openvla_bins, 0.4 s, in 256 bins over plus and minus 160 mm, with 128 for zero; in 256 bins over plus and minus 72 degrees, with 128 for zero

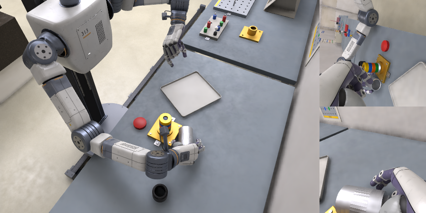R 103 140 904, 4 -15 99, 100 4 -3, 78, tips 15 1 124, 23 94 126, 6 93 125, -10 40 66, -21 39 60. L 78 -201 983, 41 81 42, 71 -57 42, 44, tips 15 -6 124, 15 -87 125, 6 -44 74, -10 -41 66, -21 -39 60. Base. Camera 842, 0 -60 -80

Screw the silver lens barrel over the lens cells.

128 128 128 128 128 128 164 128 131 128 128 126 128 129 124 128 128 128 128 128 128 128 128 128 128 128 128 128 117 128 128 128 128 128 128 128 128 128 128 128 128 128 128 128 128 128 128
